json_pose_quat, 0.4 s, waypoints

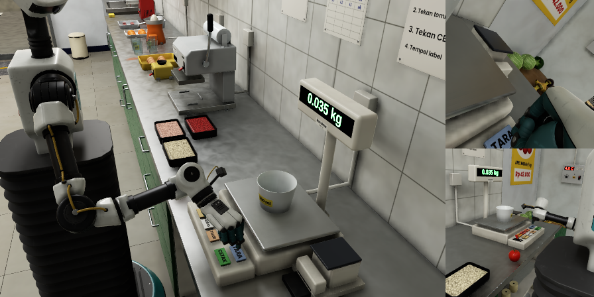R 432 -560 85, 13 -23 -96, 48 -83 27, 0, tips 24 47 82, 17 53 126, 6 44 77, -10 40 67, -23 39 61. Camera 154 -1272 819, 28 82 -49, 95 -32 0
{"arm": {"position": [0.432, -0.560, 0.085], "rotation": [0.131, 0.957, 0.256, 0.035], "gripper": 0.000, "thumb": [0.024, 0.047, 0.082], "index": [0.017, 0.053, 0.126], "middle": [0.006, 0.044, 0.077], "ring": [-0.010, 0.040, 0.067], "little": [-0.023, 0.039, 0.061]}}

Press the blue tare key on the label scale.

{"arm": {"position": [0.434, -0.560, 0.079], "thumb": [0.021, 0.044, 0.080], "index": [0.018, 0.048, 0.125], "middle": [0.006, 0.044, 0.075], "ring": [-0.010, 0.041, 0.067], "little": [-0.022, 0.039, 0.060]}}
